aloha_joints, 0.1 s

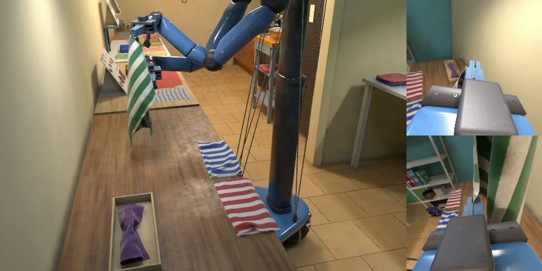R joints -15 28 71 78 -77 -78, 587 142 1135, 0 99 -17, 100 0 0, 5. L joints -30 39 90 -87 -95 51, 642 146 1346, 47 88 -10, 88 -47 0, 2. Torso joints 795. Base. Camera 649 1578 1540, -17 -89 -42, -98 20 -2
[-0.526, 0.683, 1.563, -1.511, -1.664, 0.899, 0.02, -0.266, 0.497, 1.241, 1.353, -1.341, -1.359, 0.05, 0.795, 0.000, 0.000, 0.000]

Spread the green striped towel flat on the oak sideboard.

[-0.526, 0.652, 1.540, -1.506, -1.663, 0.952, 0.00, -0.266, 0.495, 1.173, 1.368, -1.326, -1.428, 0.00, 0.817, 0.000, 0.000, 0.000]
